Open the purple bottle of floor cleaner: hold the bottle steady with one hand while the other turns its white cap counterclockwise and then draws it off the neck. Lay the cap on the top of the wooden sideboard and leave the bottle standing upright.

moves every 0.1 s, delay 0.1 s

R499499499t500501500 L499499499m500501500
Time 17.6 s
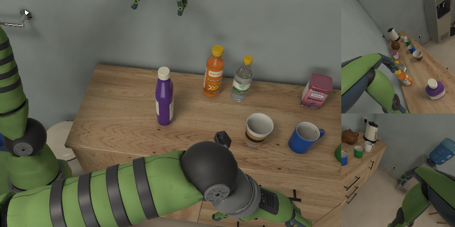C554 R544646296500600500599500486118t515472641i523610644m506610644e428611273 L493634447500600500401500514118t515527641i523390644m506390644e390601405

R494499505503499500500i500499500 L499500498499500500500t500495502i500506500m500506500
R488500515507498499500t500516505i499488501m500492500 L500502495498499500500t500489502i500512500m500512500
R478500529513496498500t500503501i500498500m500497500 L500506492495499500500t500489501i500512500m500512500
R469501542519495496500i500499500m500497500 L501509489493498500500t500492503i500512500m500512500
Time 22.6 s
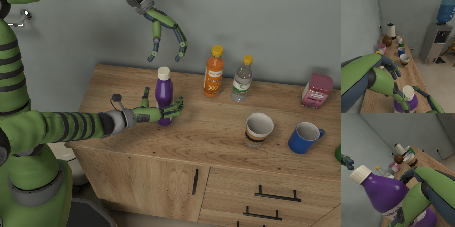C554 R497707424539526588591500459114t515476642i523605644m506605644e407634328 L497668431500586449400499498070t515502645i523417643m506417644e396602408

hold
hold
Rt500504501i500499500m500497500 L499501498t500497501i500503501m500503500
Rt500506501i500496500m500495500 L499504496t500495501i499503500m500502499
Rt500505500m500495500 L499507493t500482503i499511499m500506499
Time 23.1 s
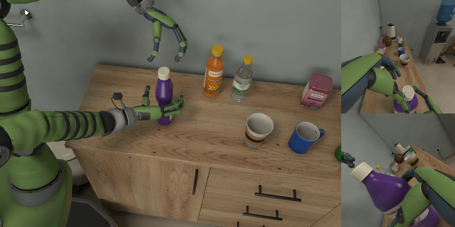C554 R497707425539526588591500459112t515477643i523605644m506605644e407635329 L497668431500586449400499498069t515501645i523417644m506417644e396602408

Rt500503500i500496500m500495500 L499509491t500499500i500502500m500501500
Rt500503500i500496500m500495500 L499511491500500499500i500498501
Rt500503502i500496500m500495500 L499512491
Ri500496500m500495500 L499512491i500498500
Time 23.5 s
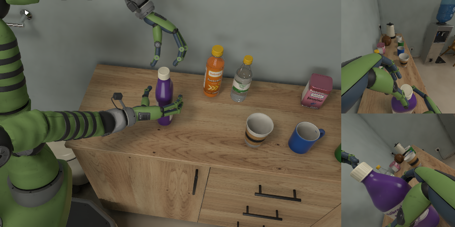C554 R497708425539526588591500459100t515484643i523600644m506598644e407635329 L497672428500586449400500498059t515495646i523422644m506420643e395602408

Ri500496500m500495500 L499512491
Ri500496500m500495500 L499510491
Rt500505499i500496500m500495500 L499509492
Rt500505498i500496500m500495500 L499506494
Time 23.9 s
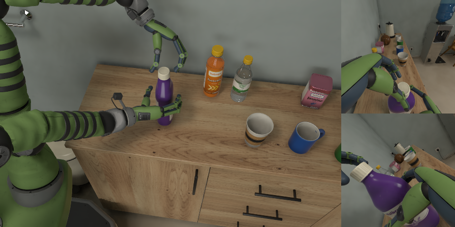C554 R497708425539526588591500459092t515486645i523595644m506591644e407635329 L497676426501586449400500498063t515498645i523420644m506420643e395602408

Ri500496500m500495500 L499504495
Rt500503497i500496500m500495500
Rt500504499i500496500m500495500
Rt500504501i500495500m500495500
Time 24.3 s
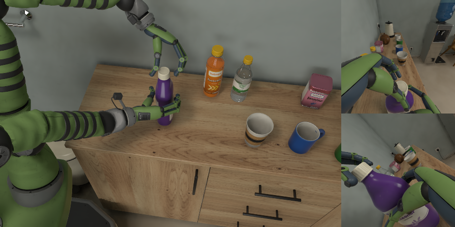C554 R497708425539526588591500459082t515489643i523589644m506585644e407635329 L497678424501586449400500498063t515498645i523420644m506420643e395602408

Rt500505501i500495500m500495500 L499499499
Rt500499500i500495500m501500500
Ri500495500
Ri500495500
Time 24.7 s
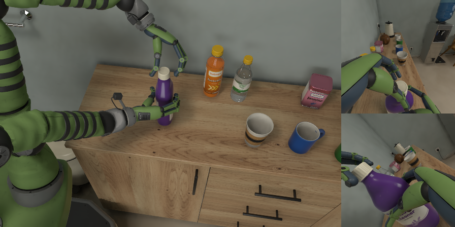C554 R497707425539526588591500459075t515492643i523583644m506582644e407635329 L497678424501586449400500498063t515498645i523420644m506420643e395602408

Ri500495500m499500500
Ri500499500m499499500
Rt500519504i499488497m499493498
Rt501540506i498475493m500486496
Rt502555503i498466489m500481495
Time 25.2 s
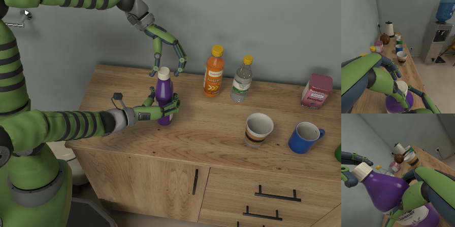C554 R497708425539526588591500459072t515493644i523579644m506581644e407635329 L498678424501586449400500498063t515498645i523420644m506420643e395602408

Rm500481495
Rt502547500i497465488m500480494
R500499499 Lt500496500i500505500m500505500
hold
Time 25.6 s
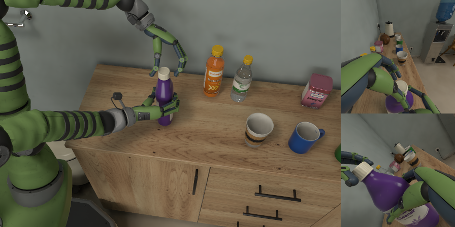C554 R497708425539526588591500459062t515503648i524579644m506581644e407635329 L497678424501586449400500498063t515498645i523420644m506420643e395602408

Lt500495500i500505500m500505500
Lt500501500i500505500m500505500
Li500505500m500505500
Li500505500m500505500
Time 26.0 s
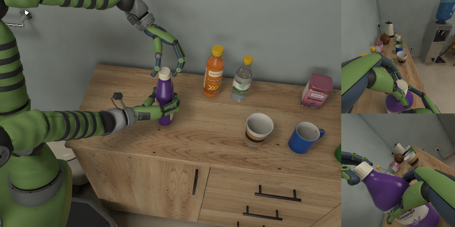C554 R497707425539526588591500459062t515503648i523579644m506581644e407635329 L497678424501586449400500498052t516494646i523426644m506426643e395602408

Li500505500m500505500
Li500505500m500505500
Li500505500m500505500
Rt503543499m499480494 Li500501500m500499500
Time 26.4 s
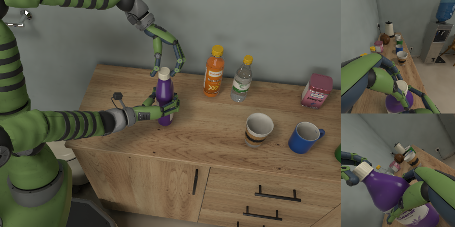C554 R497707425539526588591500459062t514503648i523579644m506581644e407635329 L498678424501586449400500498048t515496646i523433644m506433644e395602408

L499499499499501500500t500480502i499511496m500505498
Lt501458501i497522491m500511495
Lt503443496i496532485m500517493
Rt504543500 Lm500518493
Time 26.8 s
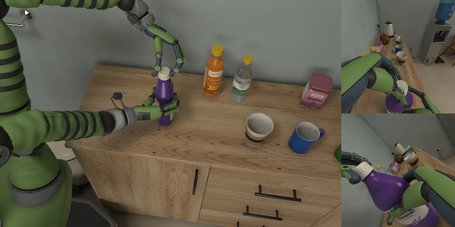C554 R497707425539526588591500459063t514502647i523579644m506581644e407635329 L498678424501586448400500499041t515490647i523435644m506434643e395602408

Lt504446494i496536484m500521492
Li497536483
Lm499522491e498501504
hold
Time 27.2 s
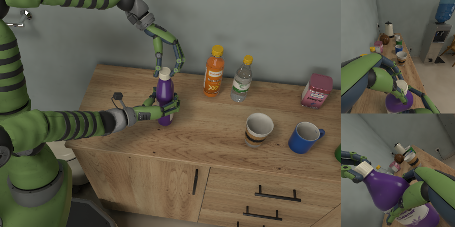C554 R497708425540526588591500459063t515502647i523579644m506581644e407635329 L498678424501586448400500499036t514485648i525435644m507433644e395602408

Le497502507
Rt503542501m500480495
Le497503507
hold
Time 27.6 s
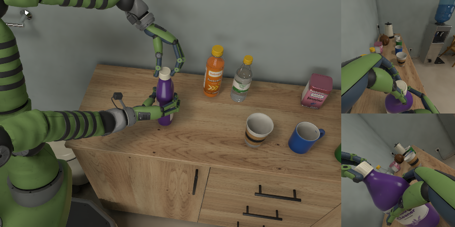C554 R497708425540526588591500459063t515502647i523579644m506581644e407635329 L498678424502585448400501499036t513485648i519434644m505434644e394602410

L499501500501500501500e496504507
Le497503508
hold
Le497504508
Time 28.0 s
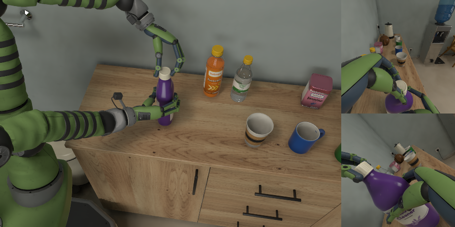C554 R497708425539526588591500459062t516503648i523579644m506581644e407635329 L498678424502586448400502499036t513485648i519434644m505434644e392603412

Le496505509
Li500537483m501521492e495506511
Le496505511
Le496505511
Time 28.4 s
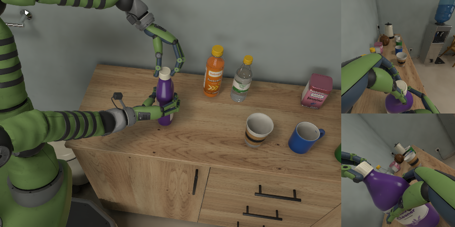C554 R497708425539526588591500459062t516503648i523579644m506581644e407635329 L498678424502586448400502499036t513485648i520434644m505434644e389605415

Le495506512
Le495508513
Le494509515
L499502499
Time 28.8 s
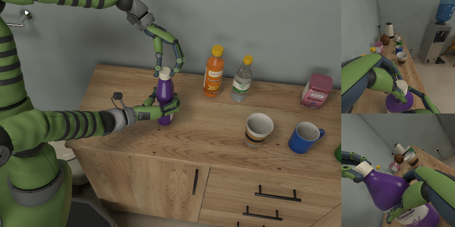C554 R497708425540526588591500459061t516503648i523579644m506581644e407635329 L498678424502586449400501499035t514484649i524435644m506434644e387607420

L499505499
L498506499
L498506499t506450493i495535484
Rt501540500i497464489m500481496 L498506499500497501500
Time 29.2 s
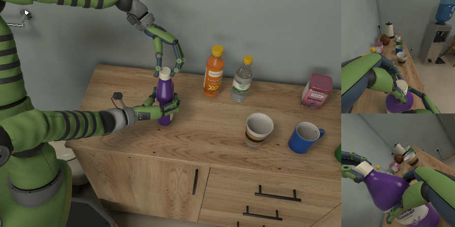C554 R497708425540526588591500459062t516503648i523579644m506581644e407635329 L498678424502586449400502498035t514484649i524435644m506434644e385609422

L498506499500492502500t504446492i496535484m499520492
L497506499500487502500
L497506498500485502500
L497505499500484502500
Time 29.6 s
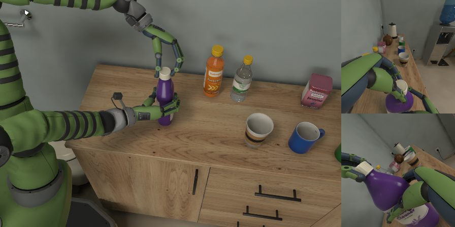C554 R497708425539526588591500459061t515504648i523580645m506582645e407635329 L498678424506585448400502491033t512482649i523434644m506433644e382609422

L497505499500484502500
L498505499500483502500
L498506499500483502500
L498506499500483502500t512450491
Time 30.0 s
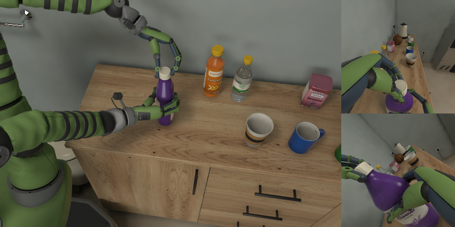C554 R497707425539526588591500460061t515504648i524580645m507582645e408635329 L497678424515585450404502474032t508481649i524435644m506433645e376609419

L498506499500483502500t510450492
L498506499500482501500
L498507499501482501500
Rt503539499m499480494 L498507499501482501500
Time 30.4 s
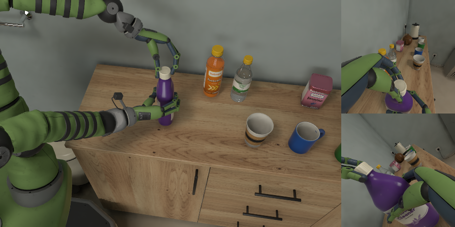C554 R497707426538526589592500460061t514505648i524580645m507582645e408635329 L497678424523585453410501457030t502478648i524435645m506431646e373607414

L498507499500482501500
L499507499500482501500
Rt505540501 L499508499500482501500
L499508499500481501500t518453493
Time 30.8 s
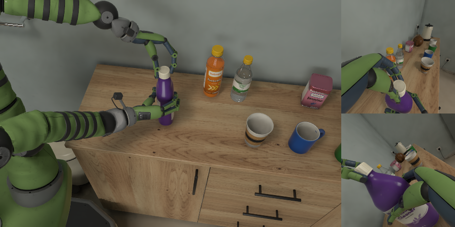C554 R497707426537526589592500461063t513502647i524580645m507582645e408635329 L497678424531586458419500441029t497477647i525436645m507431646e371603406

L498508499500481500500
Rt505540500 L498508499500481500500
L498508499500481500500
L498507499500479500500
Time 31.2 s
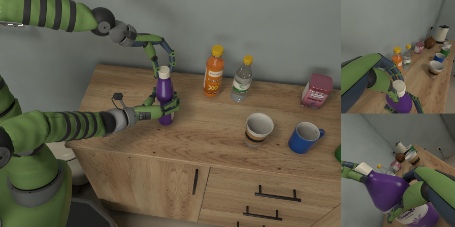C554 R497707426537526589592500461060t514505648i524580645m507582645e408635329 L497677424538586465432500427027t494476645i525437645m506430646e372600395

L498507498499477500500e517489450
L498506498499475500500t523457495m499524489e520491446
Rt506540499m499480495 L498505498499474500500e523493442
L498504498500474500500e528495436
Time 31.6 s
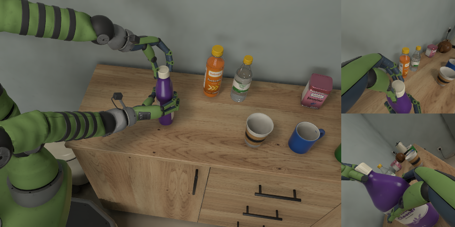C554 R496707426537526589592500462060t514505648i524579645m507582645e408635329 L497677423544586474450500414024t490473644i526438645m507430646e376597381

L498504498500474500500e531498433
L498503498500474500500e533502433
L498502498500474500500
L498502498500479500500
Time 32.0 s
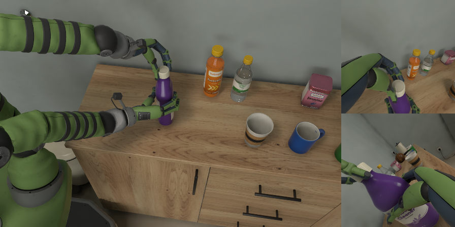C554 R496707426538526589592500461062t515503648i524579645m507582645e408635329 L497677423549586487475500403026t492474644i526437645m507430646e385596361

L498502499500487500500
Lt518457495i493534482m499524489
Rt506541500i496465489m499481495
hold
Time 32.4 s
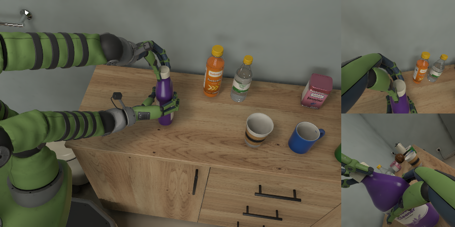C554 R497707426539526588592499460062t515503648i524579645m507582645e407635329 L497677423551586496493500400028t495475645i526435646m506430646e392598348

Lt516457495
L499499499500500500500
hold
hold
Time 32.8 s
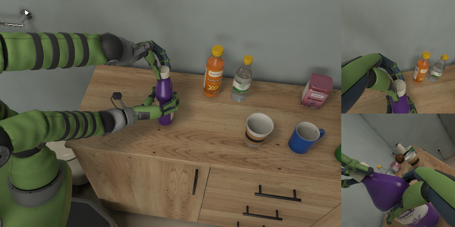C554 R497707426539526588592499460063t515503648i524579645m507582645e407635329 L497677423551586496493500400027t495475645i527436645m506430646e392598348

hold
Lt515458495
L499499499500500500500
hold
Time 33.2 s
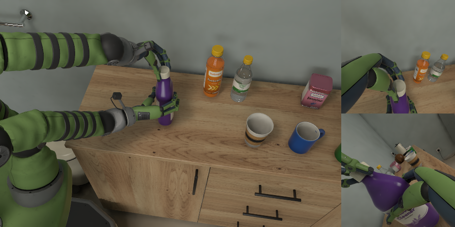C554 R497708426539526588592499460063t516503648i524579645m507582645e407635329 L497677423550586496493500400027t494475645i527436645m506430646e392598348

hold
hold
hold
Lt508479500i495518493m500513496
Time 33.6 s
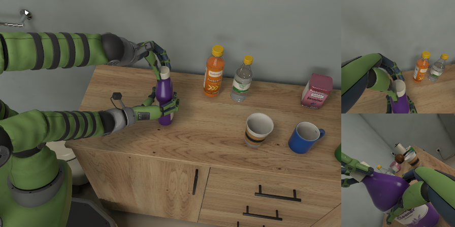C554 R497708426539526588591499460063t516503648i524579645m507582645e407635329 L498677423550587496493500400026t493474645i527436645m506429646e392597348

Lt501500500i500499500m500501500
Lt500501500m500499500
Lt500501500i500499499m500499499
Li500499499m500498499
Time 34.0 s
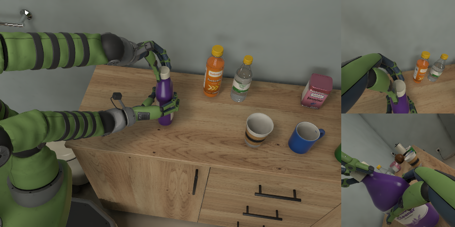C554 R497708426539526588591499460063t516503648i524579645m507582645e407635329 L498677423550587496493500400032t493478644i527434646m507428647e392597348

Lt500501500i500498499m500497499
Lt509510501i499492499m500494499
Lt515518501i497488499m500491499
Lt515520499i497490499
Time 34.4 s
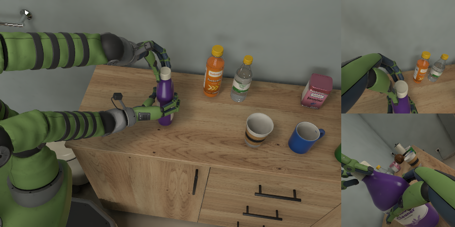C554 R497708425539526588591500459062t516503648i524580645m507582645e407635329 L497677423550586496493500400039t495481645i527430645m507424645e392597348

Lt516514499i497496500m500498499
Lt508503500m499502499
Lt503498501m499503499
hold
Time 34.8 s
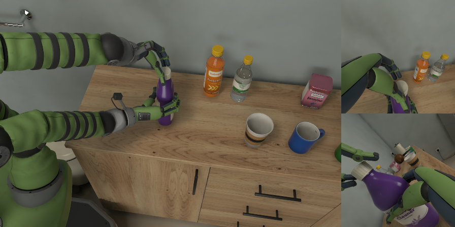C554 R497708425539526588591500459062t516503648i524580645m507582645e407635329 L498677423550586496493500400066t515501645i523421644m506419644e392598348

Lt500498500
L498499500500505500500m500501500
L498499502500515503500
L499500503501527506500
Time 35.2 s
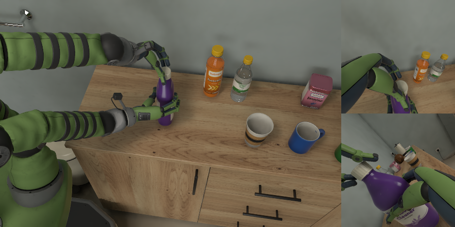C554 R497708425539526588591500459062t516503648i524580645m507582645e407635329 L498677423550586496492500400061t515497645i523421644m506421644e391597349

L500499504503535508500e473495573
L501499503504540508500e477499572
L501498502505541508500e484503565
Rt503541500m499482496 L502498501506542508500e491505559
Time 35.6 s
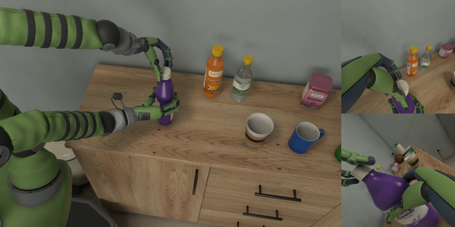C554 R497708425540526588591500459062t516503648i524580645m507582645e407635329 L497677424539590482458500409060t515497645i523421644m506421644e382595371

L502498500508542507500
L502497500509543506500e502507548
L502497499510546505500
L502497499511549505500
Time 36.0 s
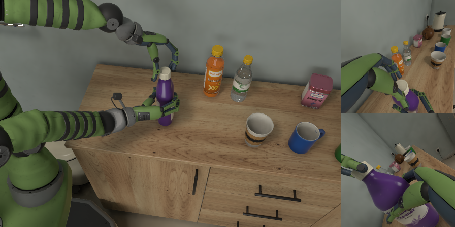C554 R497707425539526588591500459062t515503648i523580645m506582646e407635329 L497677424519595475420500440060t515497645i523421644m506421644e380597390

L502498498513553503500
L502498498514556501500
L501498497514558498500
L501498497514560496500
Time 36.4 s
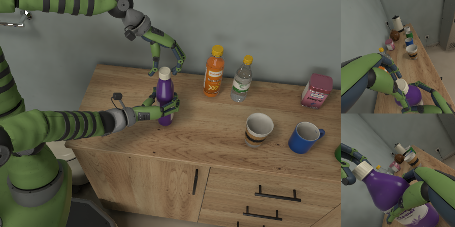C554 R497707425539526588591500459062t515503648i523580645m506582646e407635329 L496677424501599483400500496060t515497645i523421644m506421644e384600402

L500498497513563494500
L500499499508565495500
L501499500504567496500
L502500501501568498500
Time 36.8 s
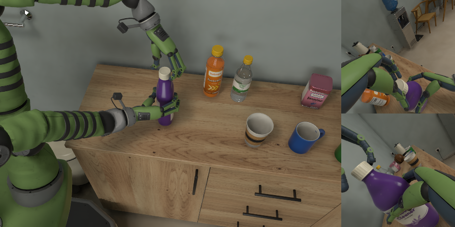C554 R497707425539526588591500459062t515503648i523580645m506582646e407635329 L497677424499600499423500564060t515497645i523421644m506421644e395602408

L502500500500569499500
L501501500500569501500
L501501499500566501500
L501501499500555501500
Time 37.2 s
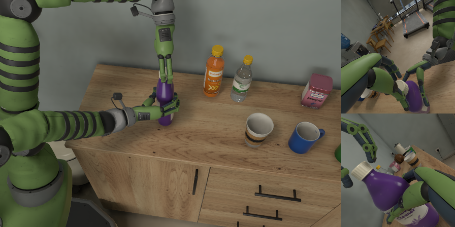C554 R497707425539526588591500459062t515503648i523580645m506582646e407635329 L498677425501600500493500600060t515497645i523421644m506421644e416605410

L500500499500541501500
L499500500500524501500
hold
hold
